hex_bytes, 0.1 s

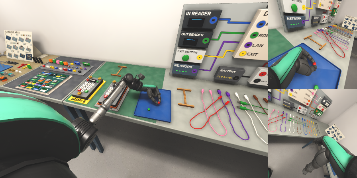R 478 143 -78, -1 100 0, 79 1 61, 96, tips 15 -12 123, 21 106 124, 4 106 125, -13 107 122, -28 104 102. L 127 472 448, 46 71 -54, -74 -3 -67, 1, tips 15 -35 124, 16 -58 125, 6 -43 66, -10 -41 58, -22 -41 53. Base. Camera 505, -2 64 77, 100 3 0

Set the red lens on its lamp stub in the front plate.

8008008008008008000008008008008008008008008008008008008008008008008048038088047697FEFFF8008008008008008008008008008017F57F3800800800800800800
